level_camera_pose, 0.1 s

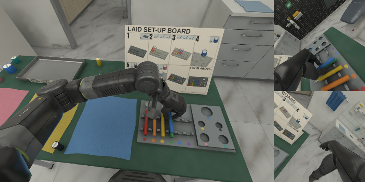R 490 252 270, 0 100 0, 10 0 100, 96, tips 15 -12 123, 21 106 124, 4 106 125, -13 107 122, -28 104 102. L 129 454 230, -1 100 -1, -100 -1 9, 0, tips 16 -35 124, 16 -56 126, 7 -45 63, -10 -43 56, -22 -42 51. Base. Head 6 49. Camera 517, -1 78 62, 100 1 0
R623563318500600500510500600096t500500500i500500500m500500500r500500500l500500500 L532613308499600499400499509000t500500500i500500500m500500500r500500500l500500500 B500500500 E500500

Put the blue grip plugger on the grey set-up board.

L540614306500600500400500509000t501489497i502512496l501500500 E501500
